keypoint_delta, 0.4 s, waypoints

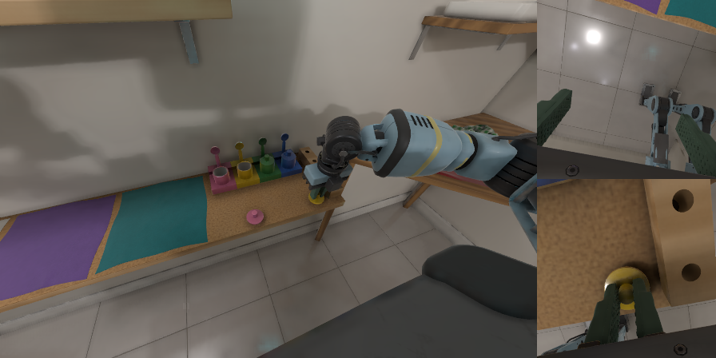R 146 415 342, -4 99 11, 94 0 33, 15. L -401 203 -10, 0 100 0, 94 0 35, 110. Base. Head -20 46. Camera 443, 0 72 70, 100 0 0

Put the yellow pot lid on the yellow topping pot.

R500494500515500505486500495 B500500500
